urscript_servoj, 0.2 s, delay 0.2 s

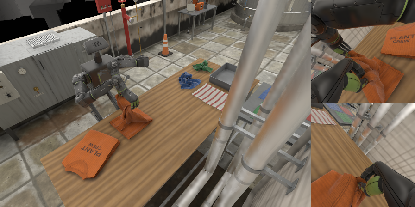R joints 95 23 -64 78 67 -88 33, 597 -84 261, -1 -1 -100, 96 29 -1, 1, tips 16 41 123, 21 58 126, 4 56 125, -13 53 122, -28 53 110. L joints 107 8 -74 102 74 -96 75, 416 -82 262, 0 0 -100, -95 30 0, 1, tips 16 -42 123, 20 -60 126, 4 -57 125, -13 -53 122, -28 -55 110. Torso joints 326. Base. Camera 1362 -583 1113, -53 50 -68, 71 71 -4
servoj([1.6597, 0.4066, -1.1132, 1.3593, 1.1646, -1.5438, 0.5757]) # right
rq_move(252) # right
set_thumb([0.016, 0.041, 0.123]) # right
set_index([0.021, 0.058, 0.126]) # right
set_middle([0.004, 0.056, 0.125]) # right
set_ring([-0.013, 0.053, 0.122]) # right
set_little([-0.028, 0.053, 0.110]) # right
servoj([1.8610, 0.1432, -1.2847, 1.7769, 1.2878, -1.6742, 1.3014]) # left
rq_move(251) # left
set_thumb([0.016, -0.042, 0.123]) # left
set_index([0.020, -0.060, 0.126]) # left
set_middle([0.004, -0.057, 0.125]) # left
set_ring([-0.013, -0.053, 0.122]) # left
set_little([-0.028, -0.055, 0.110]) # left
set_torso([0.326])
set_base([0.000, 0.000, 0.0000])

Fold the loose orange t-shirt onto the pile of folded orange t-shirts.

servoj([1.6588, 0.4103, -1.1121, 1.3602, 1.1652, -1.5434, 0.5738]) # right
rq_move(255) # right
set_thumb([0.019, 0.067, 0.110]) # right
set_index([0.020, 0.040, 0.118]) # right
set_middle([0.004, 0.049, 0.122]) # right
set_ring([-0.012, 0.052, 0.122]) # right
servoj([1.8621, 0.1385, -1.2857, 1.7733, 1.2877, -1.6741, 1.3020]) # left
rq_move(255) # left
set_thumb([0.018, -0.067, 0.110]) # left
set_index([0.020, -0.042, 0.119]) # left
set_middle([0.004, -0.050, 0.121]) # left
